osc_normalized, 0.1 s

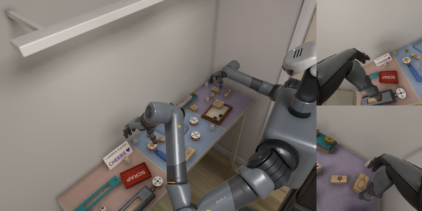R 554 -618 64, 1 0 -100, 93 -37 1, 77, tips 17 0 124, 28 94 125, 6 93 125, -13 40 66. L 555 244 361, 0 0 -100, -100 0 0, 96, tips 17 13 122, 29 -106 123, 6 -107 125, -18 -107 121. Base. Camera 108 711 1077, 45 -60 -66, -84 -54 -8

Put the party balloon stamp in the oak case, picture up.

[-0.002, 0.002, -0.025, 0.000, 0.000, 0.000, -0.55, -0.001, 0.019, 0.000, -0.003, -0.019, 0.000, 0.000, -0.016, 0.000, 0.000, 0.000, 0.000, 0.000, 0.000, 0.000, 0.000, 0.000, 0.000, -1.00, 0.000, 0.000, 0.000, 0.000, 0.000, 0.000, 0.000, 0.000, 0.000, 0.000, 0.000, 0.000, 0.000, 0.000, 0.000]
